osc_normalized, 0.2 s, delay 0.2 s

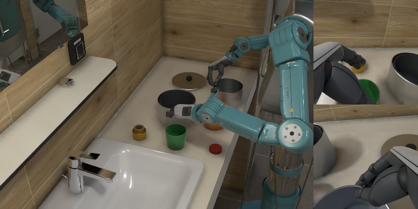R 398 -92 973, -19 71 -68, 97 1 -26, 0, tips 15 39 124, 22 50 125, 5 54 124. L 349 302 1057, 25 -67 -70, -94 -34 -1, 96, tips 15 12 123, 21 -106 124, 4 -106 125. Base. Camera -221 1474 1960, 43 -72 -55, -87 -50 -3

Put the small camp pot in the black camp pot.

[0.011, 0.011, 0.271, 0.000, 0.000, 0.000, 1.00, 0.000, 0.000, 0.000, 0.000, 0.000, 0.000, 0.000, 0.000, 0.000, 0.000, 0.000, 0.000, 0.000, 0.000, 0.000, -1.00, 0.000, 0.000, 0.000, 0.000, 0.000, 0.000, 0.000, 0.000, 0.000, 0.000, 0.000, 0.000]
